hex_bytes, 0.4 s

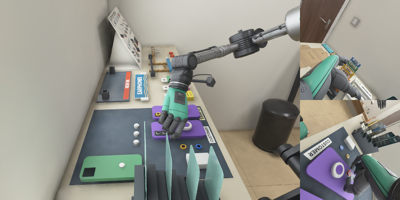R 54 422 513, -35 94 -2, 6 0 -100, 15, tips 17 25 106, 17 68 107, 6 43 72, -9 40 63, -21 40 56. L 198 191 -52, -79 24 57, 59 3 81, 96, tips 15 12 123, 21 -106 124, 4 -106 125, -13 -107 122, -28 -104 102. Base. Camera 431, -1 51 86, 100 1 0

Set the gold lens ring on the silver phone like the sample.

7E680E798813802835D5C8008008008008008008008008007F47FF8017FE7FF812800800800800800800000800800800800800800800800800800800800800800800800800800
